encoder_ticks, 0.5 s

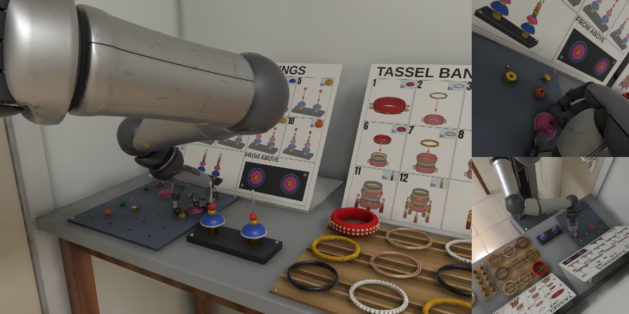R joints 76 28 78 96 38 85 -55, 530 -54 804, 9 9 -99, 73 -69 0, 14, tips 14 20 91, 14 57 92, 5 36 59, -8 34 53. Torso joints 768. Base. Camera -114 -461 1143, 86 42 -29, 43 -90 -3
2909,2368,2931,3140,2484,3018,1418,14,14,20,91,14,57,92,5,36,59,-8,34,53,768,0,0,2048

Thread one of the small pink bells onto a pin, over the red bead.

2973,2444,2950,3249,2530,3059,1393,0,14,23,90,15,52,91,5,36,58,-8,35,51,768,0,0,2048
